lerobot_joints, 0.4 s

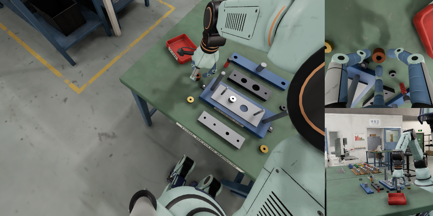R joints -40 26 89 -9 57 44, 398 344 32, 0 0 -100, 100 1 0, 40, tips 0 -28 146, 24 14 146, -24 14 146. Torso joints 160. Base. Camera 25 245 534, 28 22 -93, 62 -78 0
{"j1.pos": -40.4, "j2.pos": 26.1, "j3.pos": 88.5, "j4.pos": -8.6, "j5.pos": 57.1, "j6.pos": 44.0, "grip.pos": 28, "thumb_x.pos": 0.0, "thumb_y.pos": -28.0, "thumb_z.pos": 146.2, "index_x.pos": 23.9, "index_y.pos": 14.1, "index_z.pos": 146.1, "middle_x.pos": -24.3, "middle_y.pos": 14.3, "middle_z.pos": 146.4, "t1.pos": 160.2, "forward.pos": 0.0, "left.pos": 0.0, "turn_left.pos": 0.0}

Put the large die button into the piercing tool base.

{"j1.pos": -39.6, "j2.pos": 20.1, "j3.pos": 83.4, "j4.pos": -7.6, "j5.pos": 68.0, "j6.pos": 41.3, "grip.pos": 28, "thumb_x.pos": 0.0, "thumb_y.pos": -28.1, "thumb_z.pos": 146.2, "index_x.pos": 24.6, "index_y.pos": 14.4, "index_z.pos": 146.1, "middle_x.pos": -24.7, "middle_y.pos": 14.3, "middle_z.pos": 146.0, "t1.pos": 160.3, "forward.pos": 0.0, "left.pos": 0.0, "turn_left.pos": 0.0}
